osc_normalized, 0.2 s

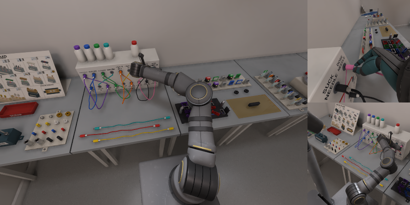R 659 23 181, 79 -5 -61, -19 -97 -17, 0, tips 11 31 104, 13 46 106, 6 37 56. Base. Head -10 51. Camera 13 146 675, 62 -11 -78, -17 -98 0

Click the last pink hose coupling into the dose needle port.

[0.021, 0.002, -0.002, 0.000, 0.000, 0.000, 1.00, 0.005, 0.007, -0.007, 0.002, -0.007, -0.001, 0.000, 0.000, -0.010, -0.002, 0.000, 0.000, 0.000, 0.000]
